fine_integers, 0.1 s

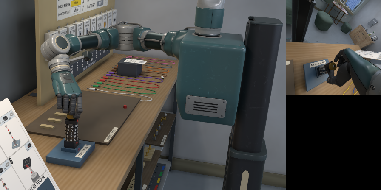R 435 17 135, 2 3 -100, -70 72 1, 18, tips 17 24 107, 17 70 107, 6 44 74, -10 41 66, -22 39 60. Base. Camera 16 1088 605, 17 -93 -32, -98 -20 6
43525,1723,13464,-11727,28853,382,1823,1716,2370,10687,1718,7010,10737,625,4376,7420,-989,4064,6571,-2170,3923,5967,0,0,0

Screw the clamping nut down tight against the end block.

43404,1601,13339,-12268,28617,256,1788,1749,2415,10680,1717,7006,10737,626,4388,7404,-989,4065,6585,-2153,3925,5972,-12,-17,-1
